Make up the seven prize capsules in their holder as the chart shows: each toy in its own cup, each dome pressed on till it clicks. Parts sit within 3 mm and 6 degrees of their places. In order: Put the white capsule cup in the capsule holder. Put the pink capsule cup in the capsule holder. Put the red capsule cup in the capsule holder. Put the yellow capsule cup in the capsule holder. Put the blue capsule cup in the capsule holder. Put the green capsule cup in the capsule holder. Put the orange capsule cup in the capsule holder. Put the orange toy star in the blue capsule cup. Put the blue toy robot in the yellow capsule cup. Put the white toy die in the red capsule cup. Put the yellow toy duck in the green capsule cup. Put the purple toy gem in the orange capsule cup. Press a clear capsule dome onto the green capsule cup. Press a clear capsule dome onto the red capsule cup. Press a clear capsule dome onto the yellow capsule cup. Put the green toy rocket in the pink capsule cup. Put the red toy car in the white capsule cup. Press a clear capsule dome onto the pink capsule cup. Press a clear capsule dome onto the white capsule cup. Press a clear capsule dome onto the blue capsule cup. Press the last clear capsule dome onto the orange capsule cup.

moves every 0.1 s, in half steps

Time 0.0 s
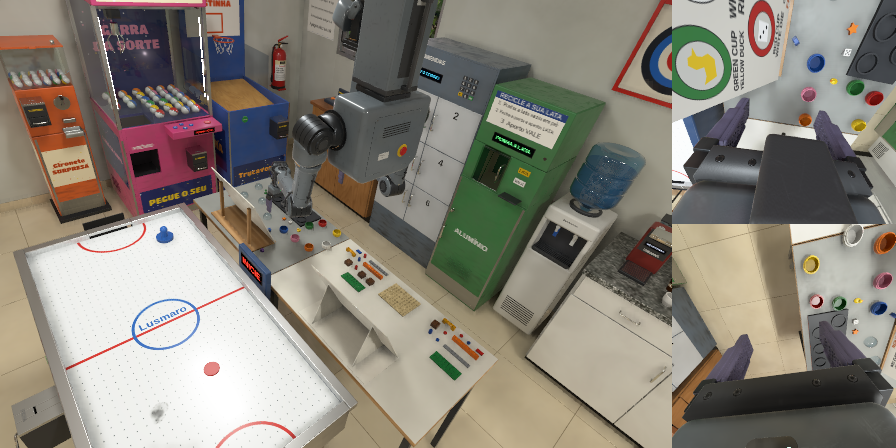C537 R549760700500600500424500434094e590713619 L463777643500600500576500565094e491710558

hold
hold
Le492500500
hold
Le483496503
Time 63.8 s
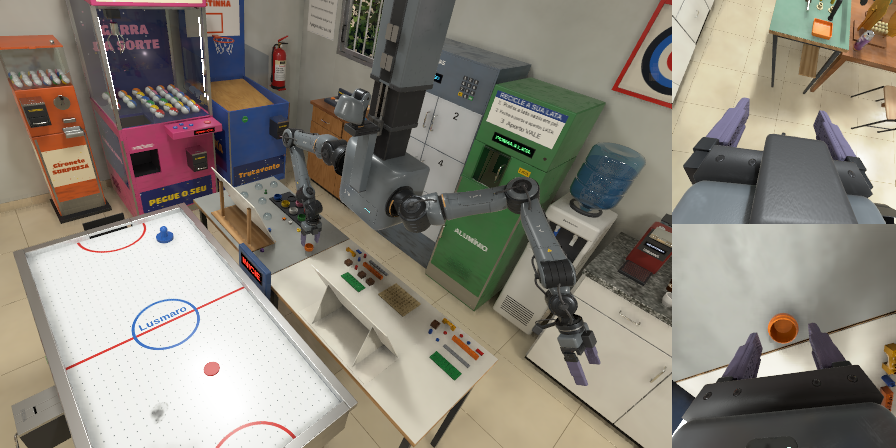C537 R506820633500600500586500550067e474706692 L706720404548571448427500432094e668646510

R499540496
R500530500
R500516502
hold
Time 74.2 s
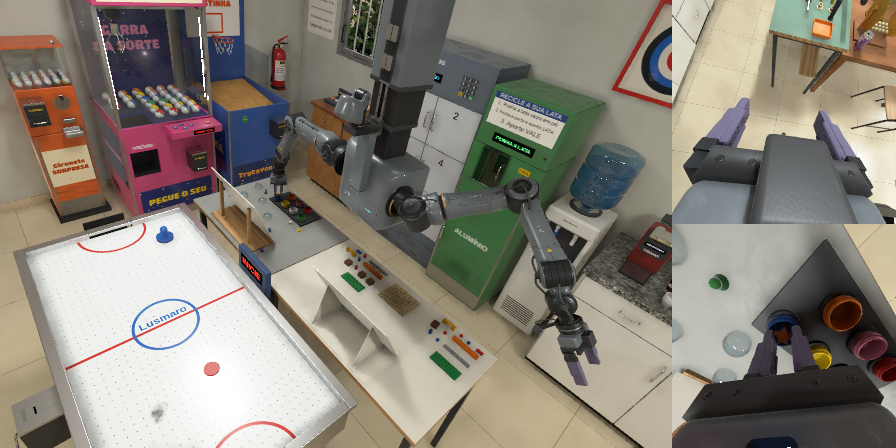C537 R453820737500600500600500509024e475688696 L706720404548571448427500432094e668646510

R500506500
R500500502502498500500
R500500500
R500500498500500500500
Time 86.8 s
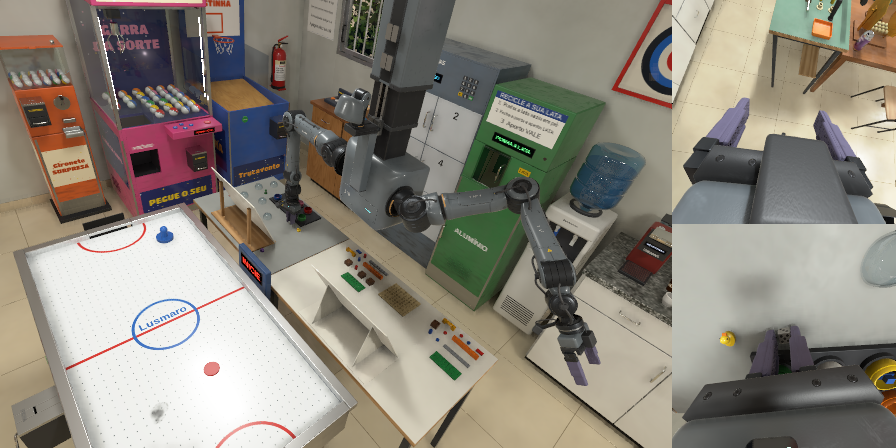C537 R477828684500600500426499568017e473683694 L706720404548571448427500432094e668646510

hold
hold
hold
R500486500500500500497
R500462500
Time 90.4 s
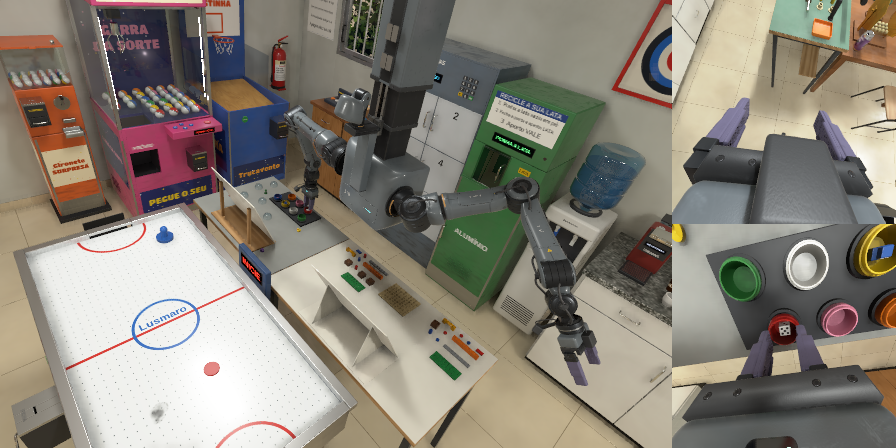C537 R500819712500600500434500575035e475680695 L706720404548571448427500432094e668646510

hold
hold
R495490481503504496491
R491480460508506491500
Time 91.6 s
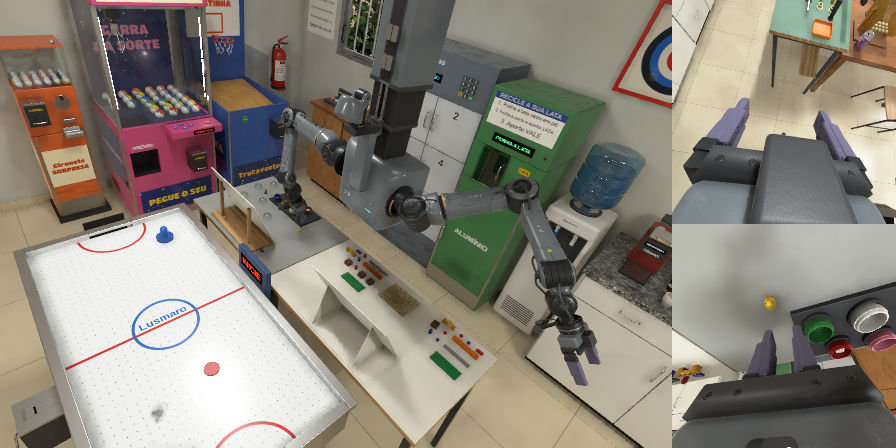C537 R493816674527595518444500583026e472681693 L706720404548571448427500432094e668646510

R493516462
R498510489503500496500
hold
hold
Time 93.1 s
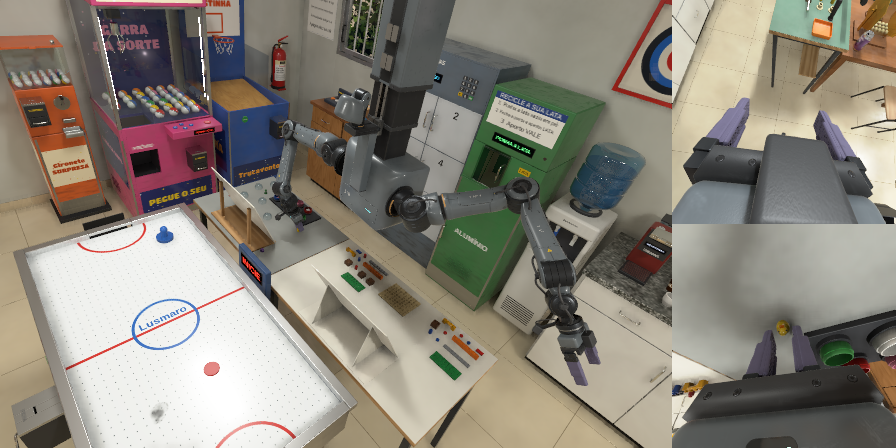C537 R492827670530593519446500584026e473697693 L706720404548571448427500432094e668646510

hold
hold
hold
hold
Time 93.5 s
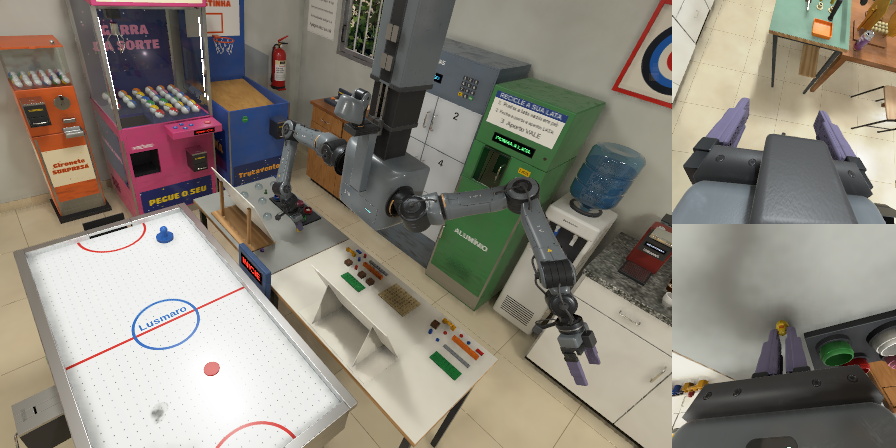C537 R492827670530593519446500584012e473697693 L706720404548571448427500432094e668646510

R502490502500508500500
R501472506500524500496
R499462516500542500500
R501466525500556500500
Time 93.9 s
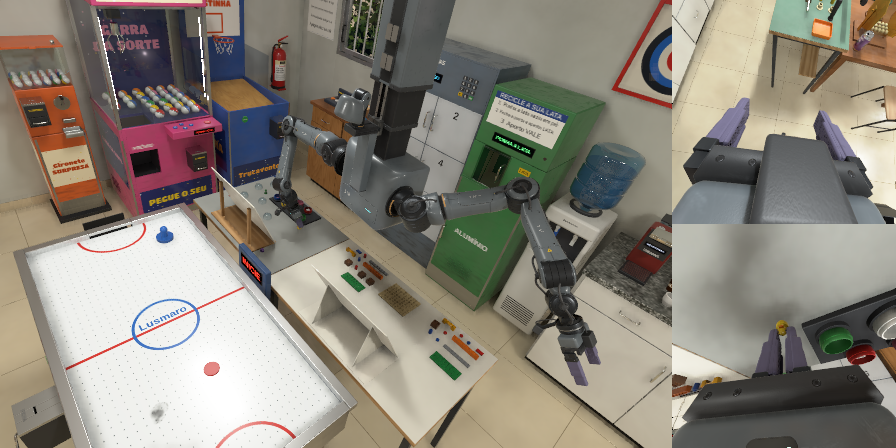C537 R492822672533593514462500592011e472689694 L706720404548571448427500432094e668646510

R504472531500564500500
R504476533500566500500
R502478535500566500500
R501480537500568500500
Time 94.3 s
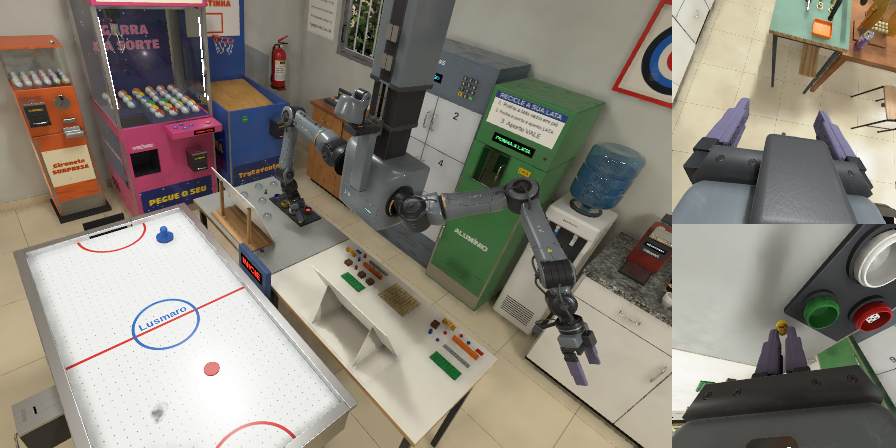C537 R493817678536593499505499600011e472677693 L706720404548571448427500432094e668646510

R501482539500568500500
R503484539500566502500
R503492537500566502500
R504504535500566500500
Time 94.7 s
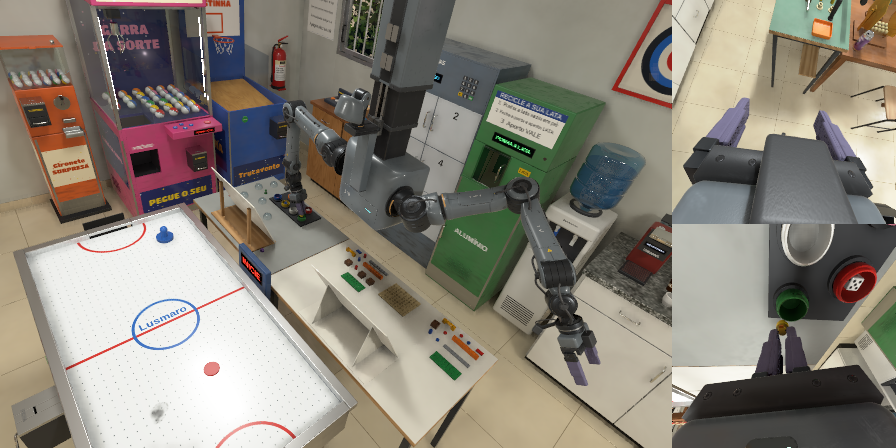C537 R493813687529594480559499581011e473671693 L706720404548571448427500432094e668646510

R503510525498550500500
R502510513
R500506502500504500500
hold
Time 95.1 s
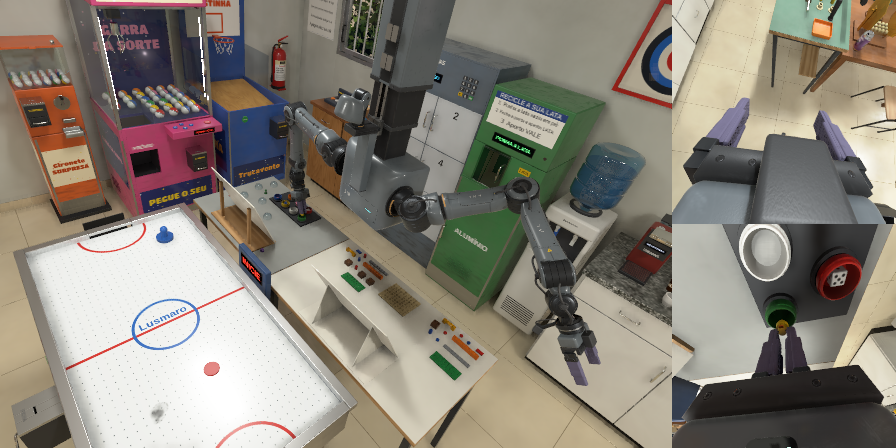C537 R493815691524593473575500566011e474674694 L706720404548571448427500432094e668646510

hold
hold
R498512500500506500500
R498524500500512500500
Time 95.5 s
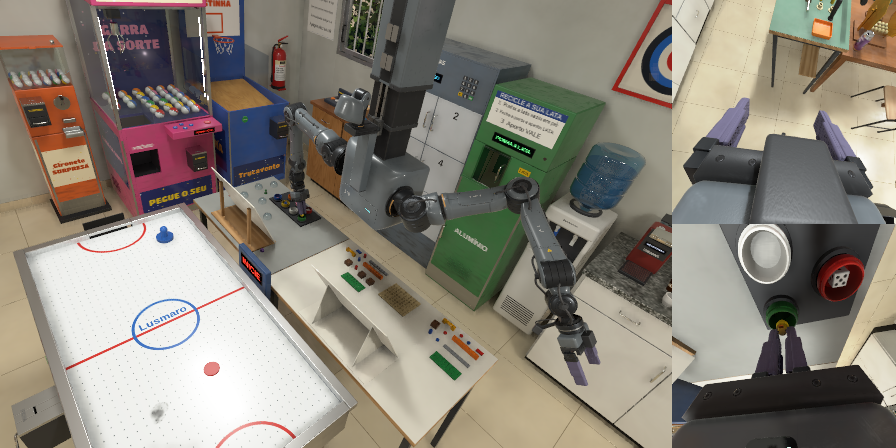C537 R493817691523593472577500563011e474675694 L706720404548571448427500432094e668646510

R500526500500510500500
R500520500
R500512500
hold
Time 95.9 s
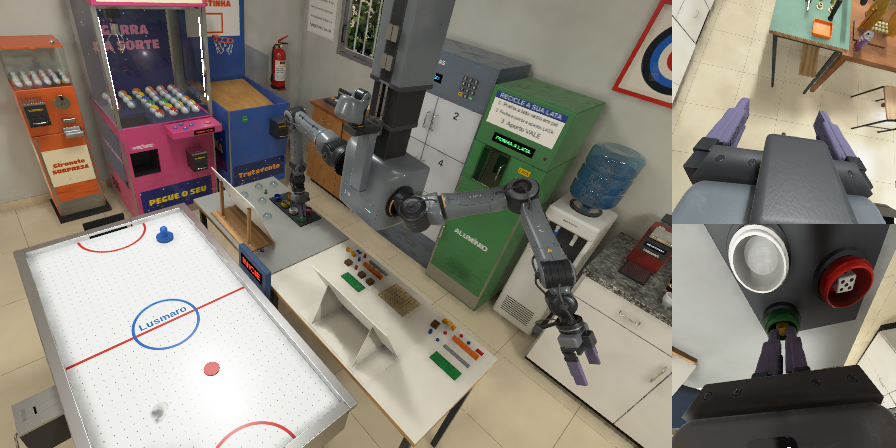C537 R493821691522593471579500561011e475680695 L706720404548571448427500432094e668646510

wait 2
R500498502500500500515
R500500500500500500503
R500494500
R500484500
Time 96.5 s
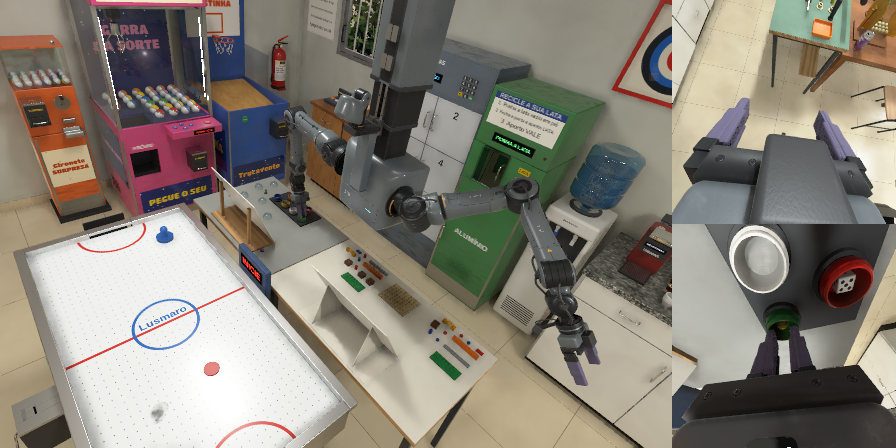C537 R493820691522593472579500561019e474679695 L706720404548571448427500432094e668646510

R502478500
R502474500
R500478500
R500486500
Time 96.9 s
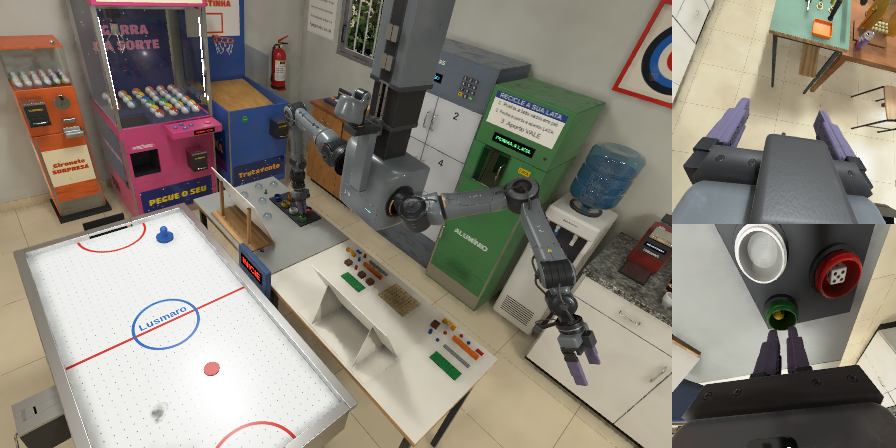C537 R493815691522593472579500561014e474674694 L706720404548571448427500432094e668646510

R500494500
R500498500
hold
hold
R498496500502476521486e504488501
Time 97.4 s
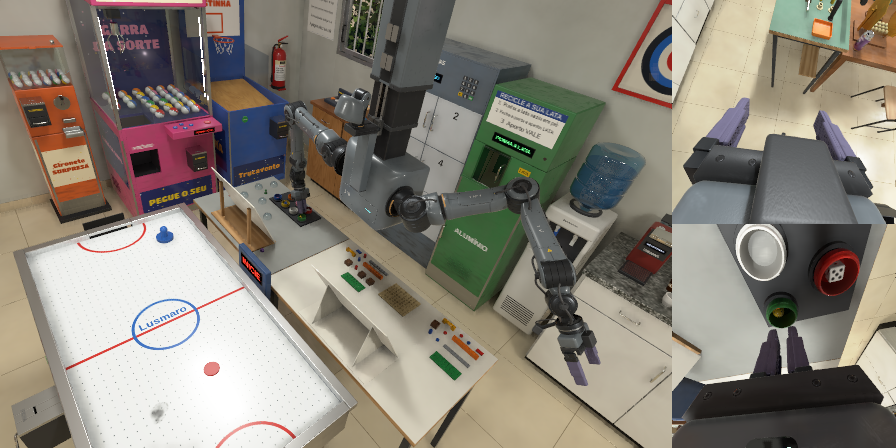C537 R493814691522593472579500561014e474673694 L706720404548571448427500432094e668646510

R494494499505450540500
R493496497506442546500
R493498497504444545500
R493500497504444545500
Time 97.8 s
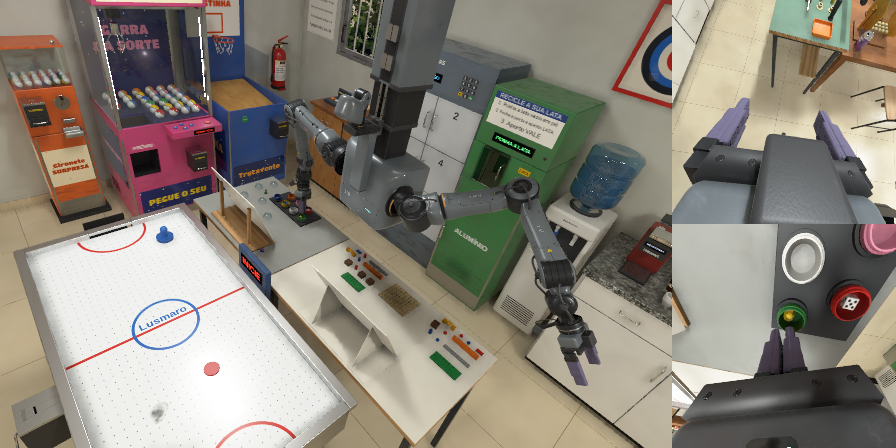C537 R492813690501598479546518587000e475672694 L706720404548571448427500432094e668646510

R491502496503444547500
R491504496503444547500
R493504497505442548500
R493504497505442548500
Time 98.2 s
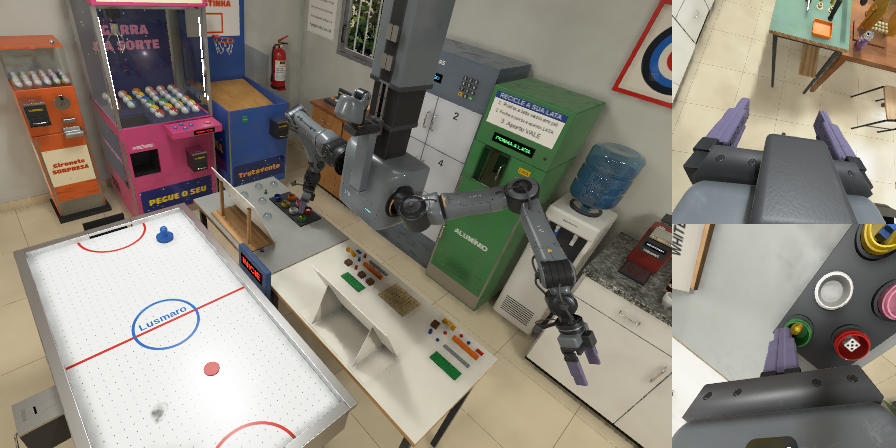C537 R490814689476594478497522597000e476681696 L706720404548571448427500432094e668646510

R493504497503444547500
R493506497504444545500
R494508497504444545500
R494514497502450541500
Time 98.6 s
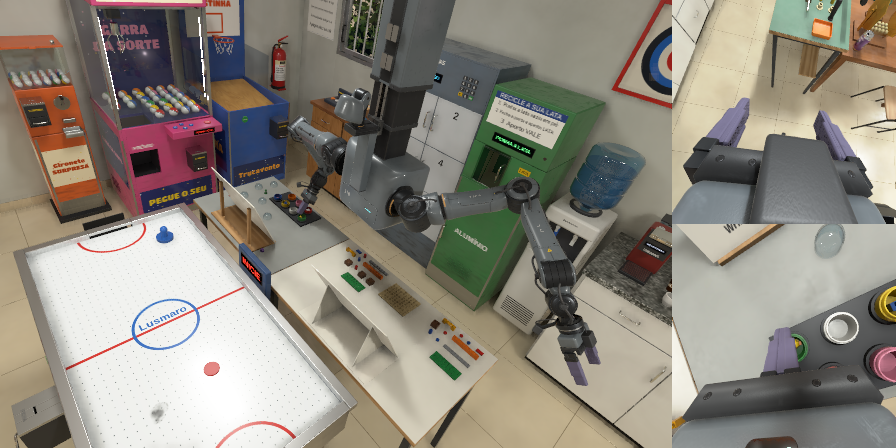C537 R488815689459585468456512589000e480696698 L706720404548571448427500432094e668646510

R498516498502460533500
R498510498503478519500
R500504500
hold
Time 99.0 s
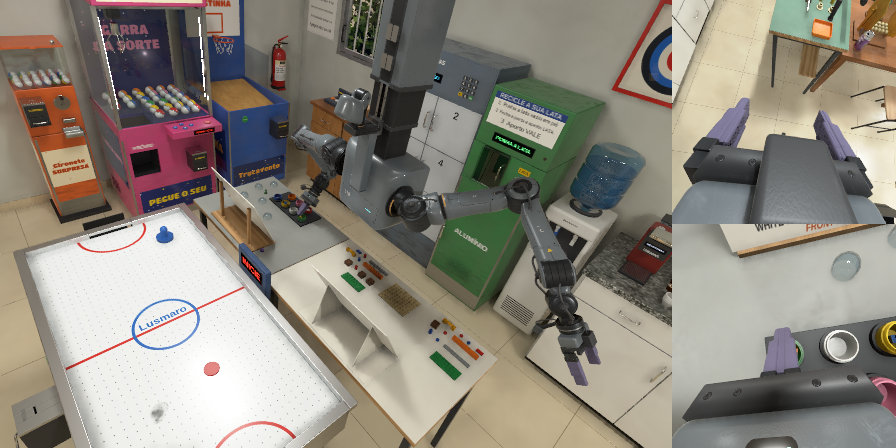C537 R488817689452577458434500575000e484705698 L706720404548571448427500432094e668646510

hold
R500506500
R500512500
R502512500
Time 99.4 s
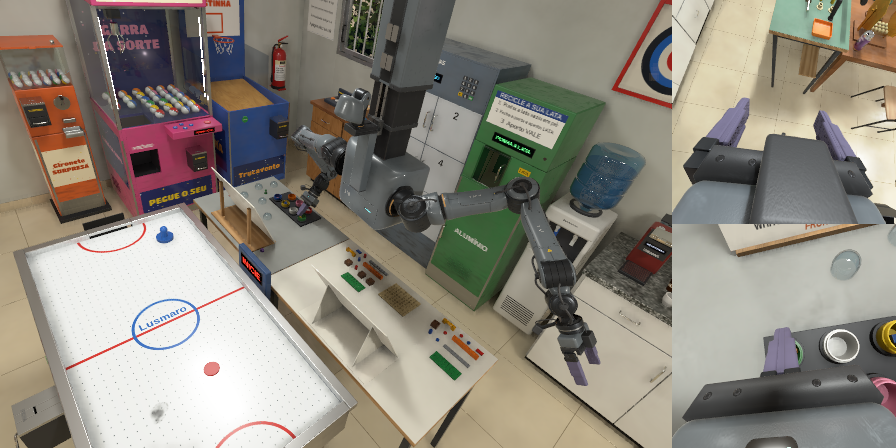C537 R488818689451577458434500576000e485706698 L706720404548571448427500432094e668646510

R502510500
R502508502
R502506502
R504504503
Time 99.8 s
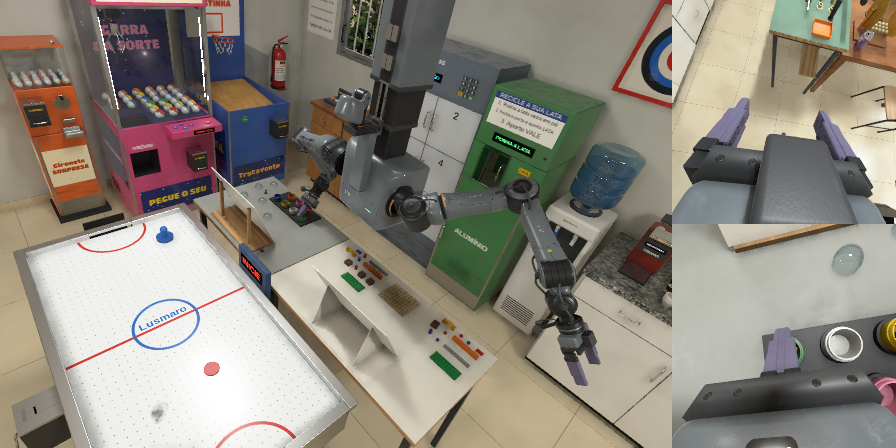C537 R488820689452577458435500576000e486707698 L706720404548571448427500432094e668646510

R504502503
R504502503
R504500503
R504500503
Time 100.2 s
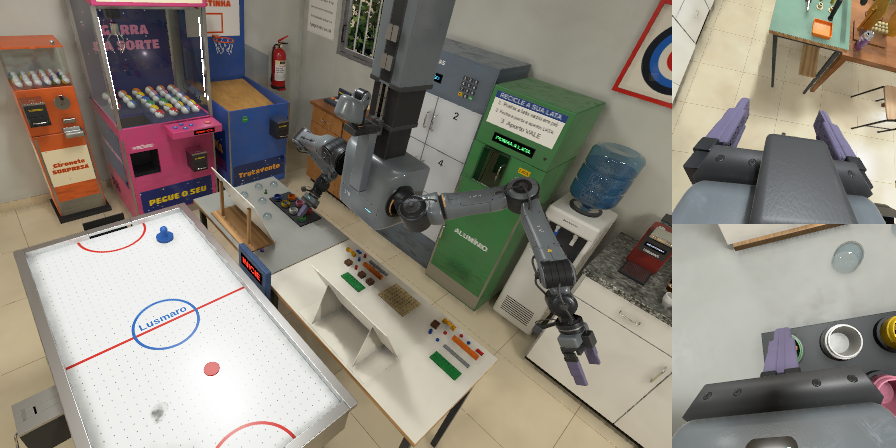C537 R489820690452577458435500576000e486708698 L706720404548571448427500432094e668646510

R504500503
hold
hold
R498496500
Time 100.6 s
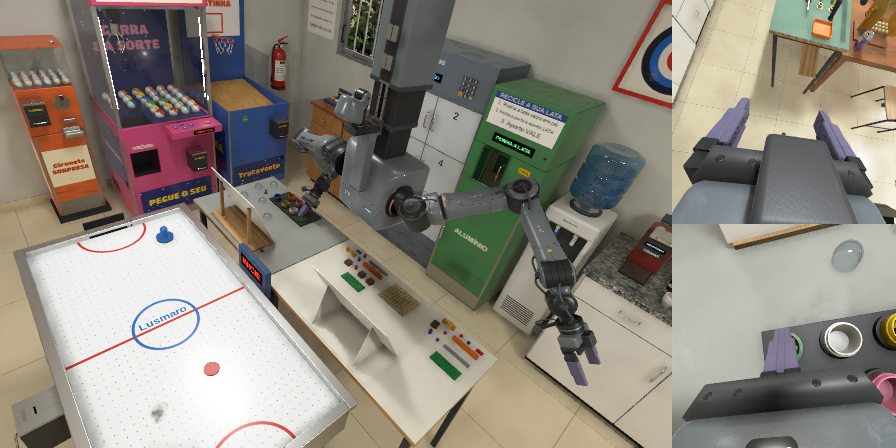C537 R489820690452577458435500576000e486708698 L706720404548571448427500432094e668646510

R498490498
R498484498
R498480500502498498500
R501480506514488488500
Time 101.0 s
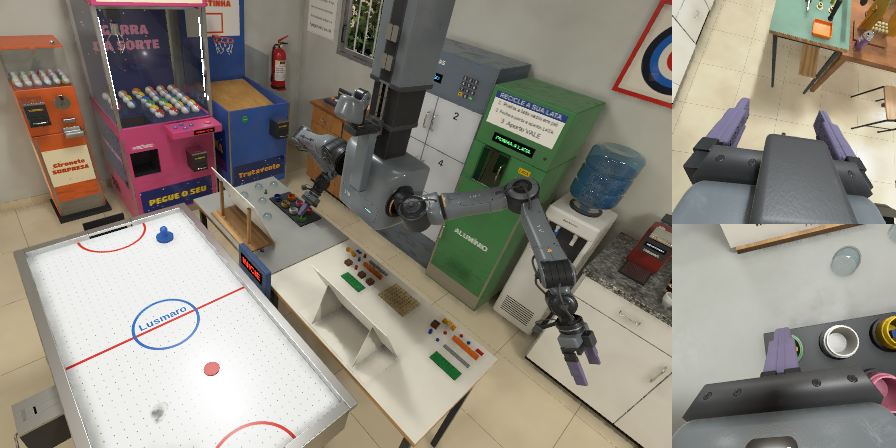C537 R489817690452577458434500575000e485705699 L706720404548571448427500432094e668646510

R506484511528478479500
R508486512535474474500
R510486510538472472500
R512488510538472471500
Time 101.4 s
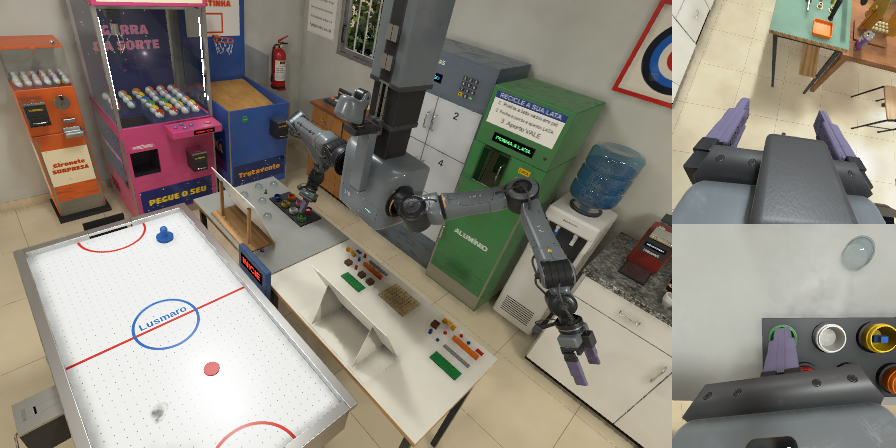C537 R491814692473592473421495561000e477684697 L706720404548571448427500432094e668646510

R510490512536472470500
R510494512536472470500
R510496512536474472500
R505498507524484482500
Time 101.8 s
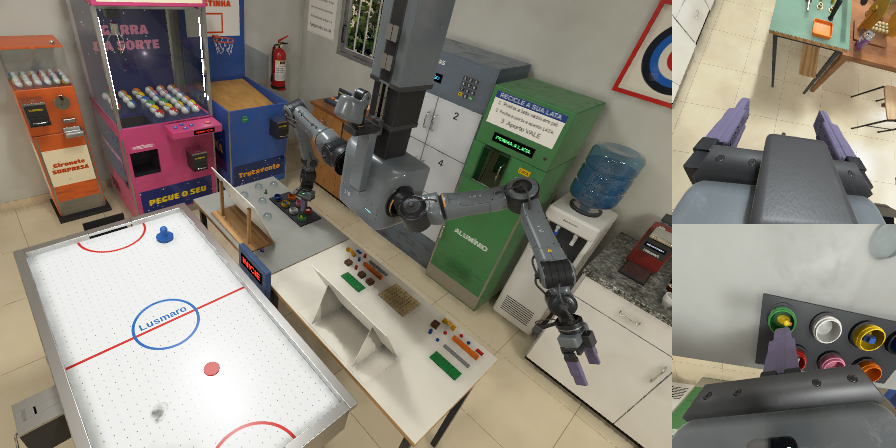C537 R493813694495600493411498545000e474670693 L706720404548571448427500432094e668646510

R502502502
hold
hold
hold
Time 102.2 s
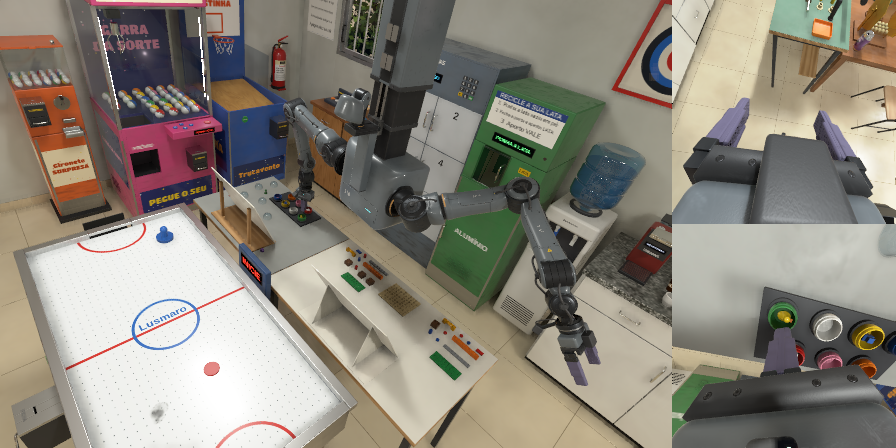C537 R493813695500600500409500541000e474670693 L706720404548571448427500432094e668646510

R487494469500500500530
R475488438
R467492414
R467498404
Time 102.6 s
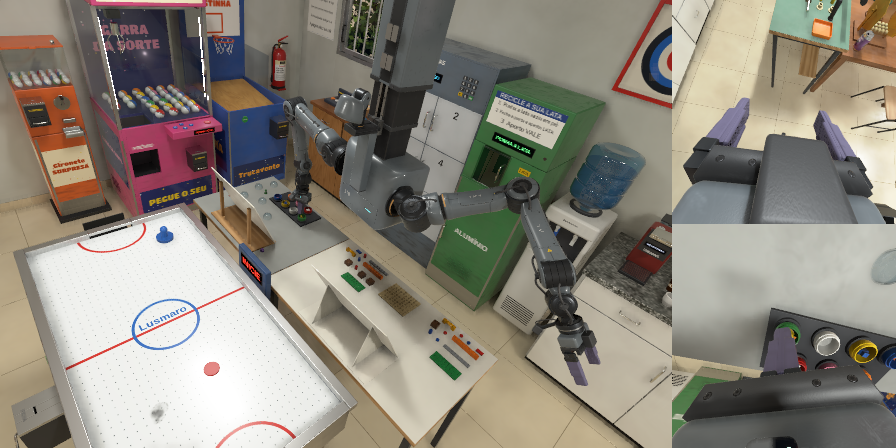C537 R489811683500600500409500541000e473668692 L706720404548571448427500432094e668646510

R470502401
R470504401500498500500
R472506401504486501500
R473506403510474502500
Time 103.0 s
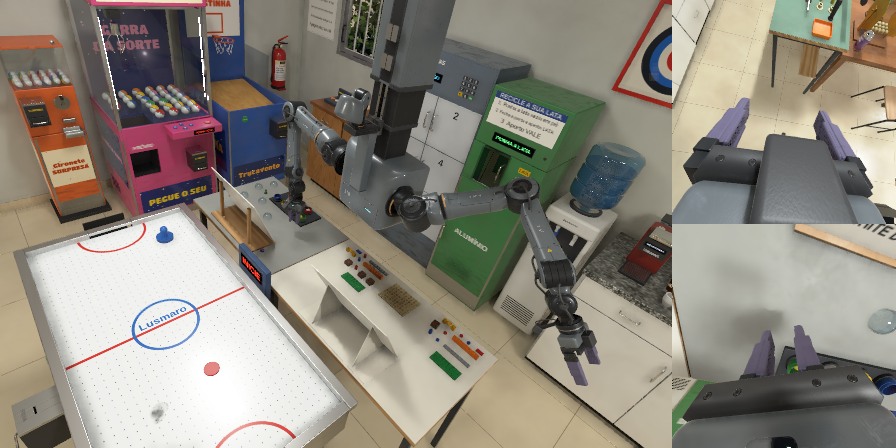C537 R482812662500600501407499537030e473673693 L706720404548571448427500432094e668646510

R473508403518456503500
R471508407524442504500
R466508408525436507500
R463510416525438507500
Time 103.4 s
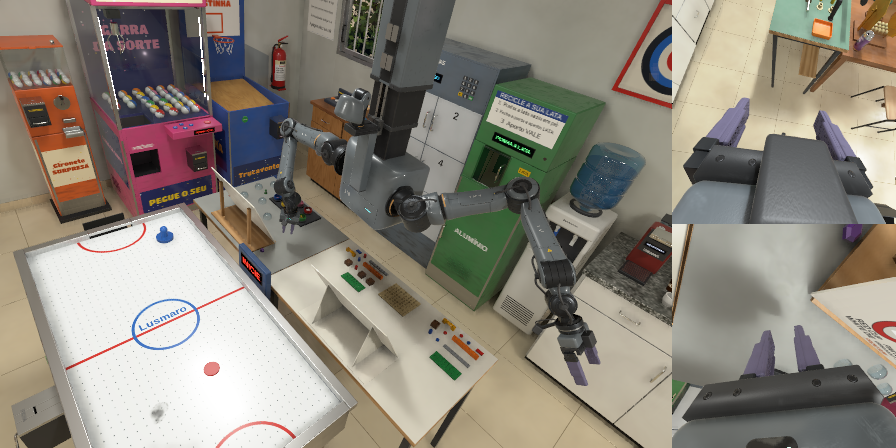C537 R477813643494599513400493504030e471699691 L706720404548571448427500432094e668646510

R467508437519452506500
R475506461513468505500
R480506476512476502500e483548458
R482506474510476502500e474532452
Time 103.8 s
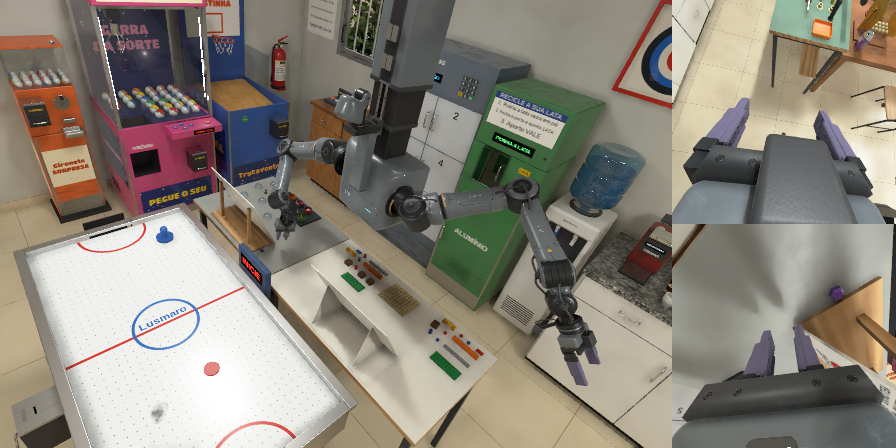C537 R470815630484596522406491468030e469719681 L706720404548571448427500432094e668646510

R481506470510476502500e457514445
R473506471512474502500e443498432
R457508470513466505500e441490426
R445510467517458505500e447492425
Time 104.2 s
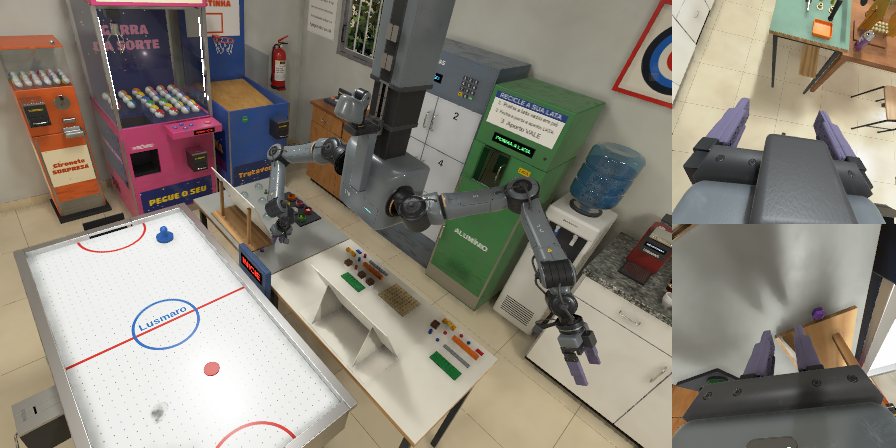C537 R463816623476594526415493448030e458719667 L706720404548571448427500432094e668646510

R438512470520452504500e458490431
R433516475520448504500e464482442
R444518485515460505500e474484454
R472512495507482503500e484488477
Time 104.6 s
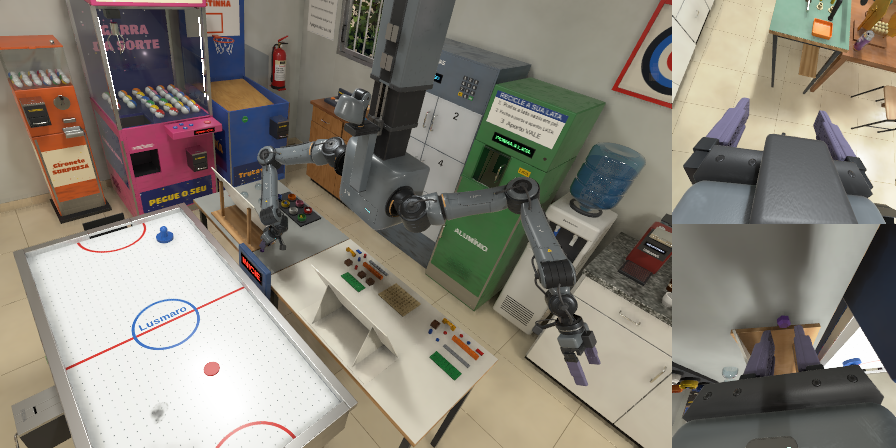C537 R450820618463589528438499421030e450717654 L706720404548571448427500432094e668646510

R496506499e494494491
hold
hold
R500500500500500500500
hold
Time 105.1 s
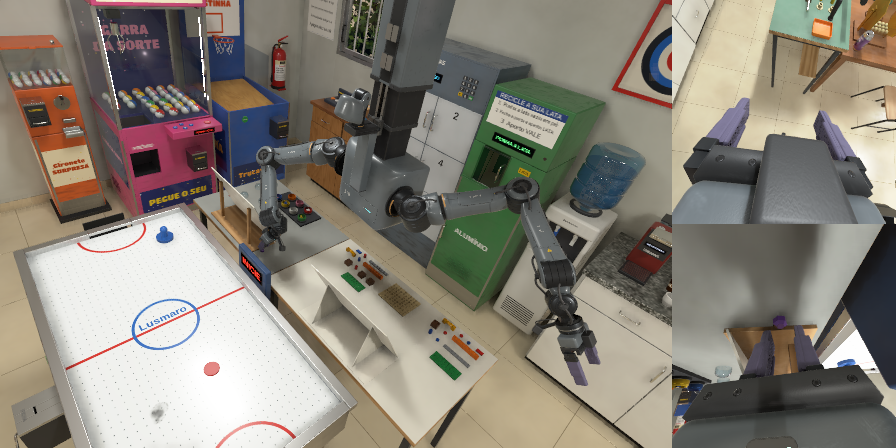C537 R449820618462588528440500420030e449716653 L706720404548571448427500432094e668646510

R499506504500498500500
R494518511500494500500
R491528515500492500500
R494530511500494500500
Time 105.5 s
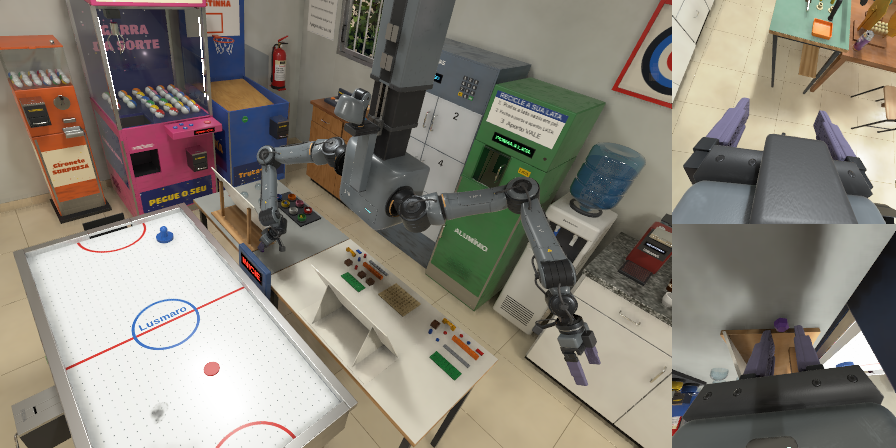C537 R448823620461588527442500419030e450716655 L706720404548571448427500432094e668646510

R497526506
R498522502498498500500
R500514500
hold
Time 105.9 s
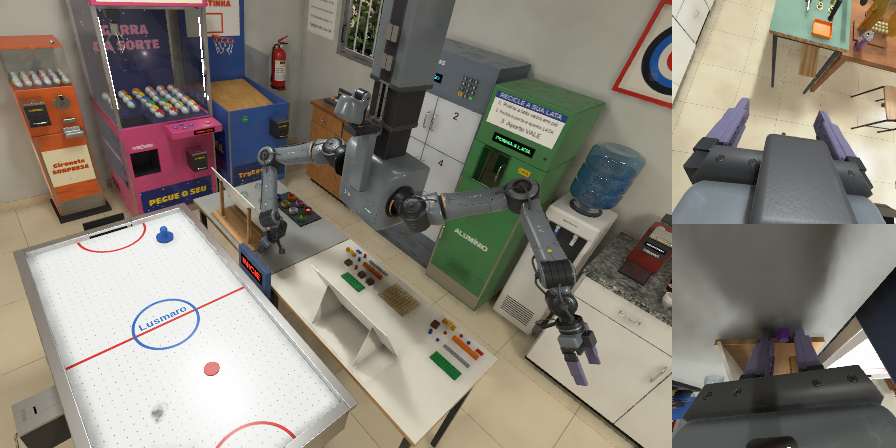C537 R447829621461588526444500417030e451717656 L706720404548571448427500432094e668646510

R500502500
hold
hold
R502500500500500500489
hold
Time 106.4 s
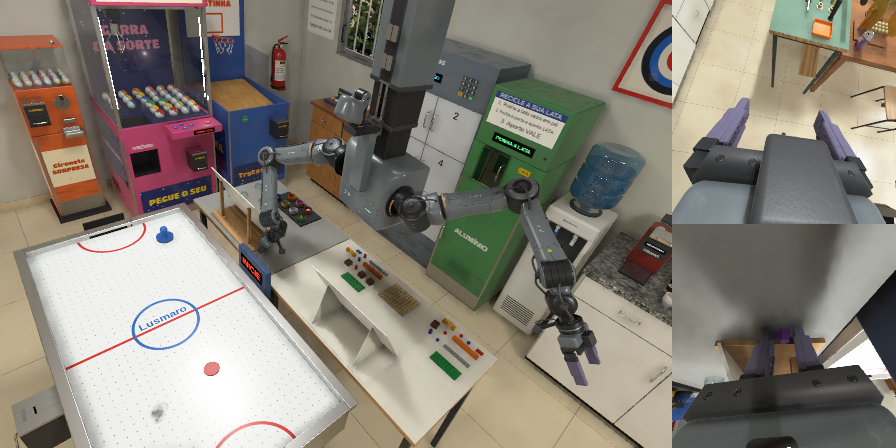C537 R448829621461588526444500417030e451717656 L706720404548571448427500432094e668646510

hold
hold
hold
hold
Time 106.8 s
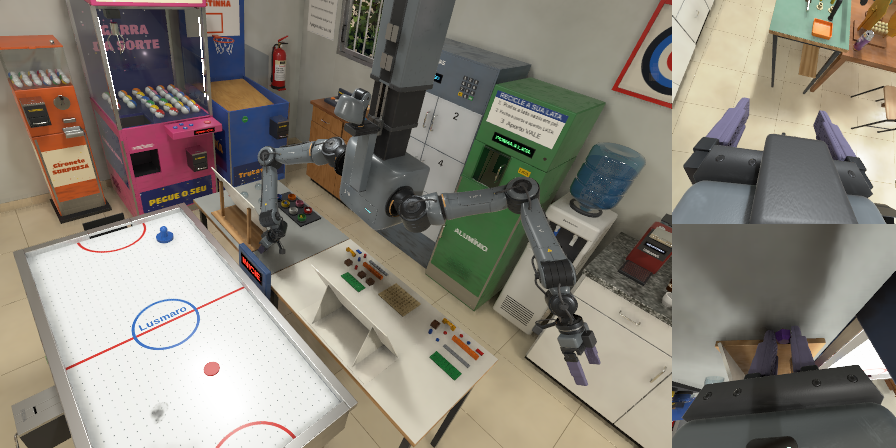C537 R448829621461588526444500417023e451717656 L706720404548571448427500432094e668646510

R510492502500508500500
R530478504500520500495
R559474511500534498500
R588482519500552498500e496526455
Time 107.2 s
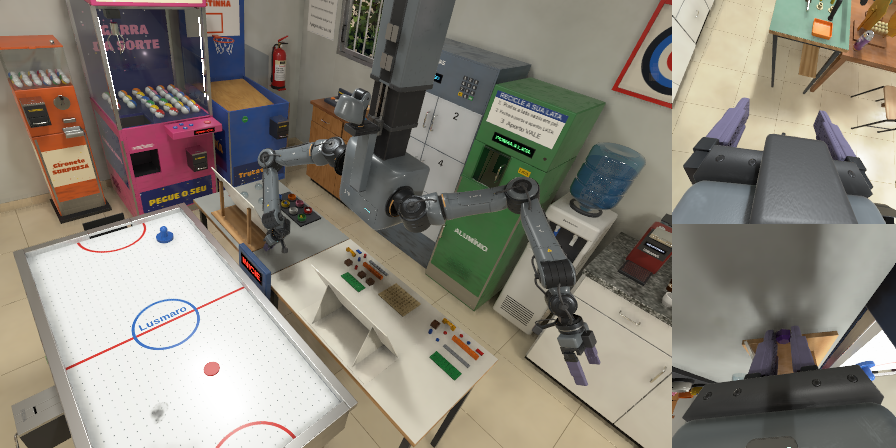C537 R457825623468589532429500430023e451719654 L706720404548571448427500432094e668646510

R602488529502564500500e481508429
R602488540504568501500e479494437
R600486555502570500500e490490480
R594486573502570500500e504490533
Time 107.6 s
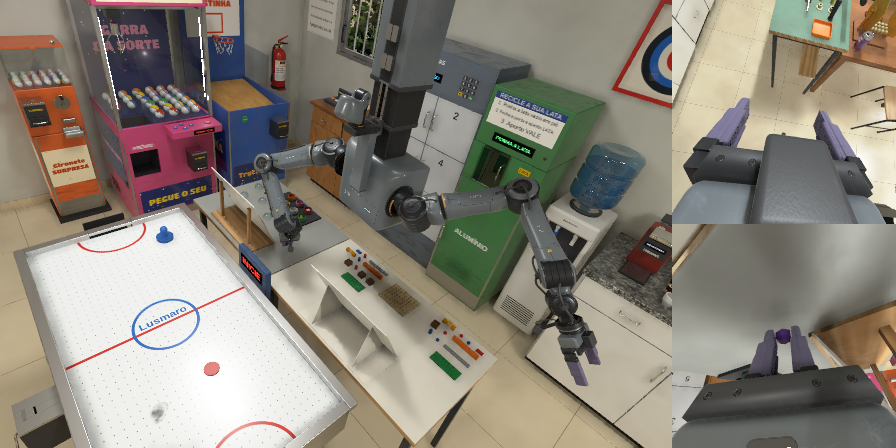C537 R479822632487589544404499473023e448719644 L706720403548571448427500432094e668646510

R575486587502568498500e517480581
R555488598500568498500e527458615
R531488604500566500500
R512488608500564500500
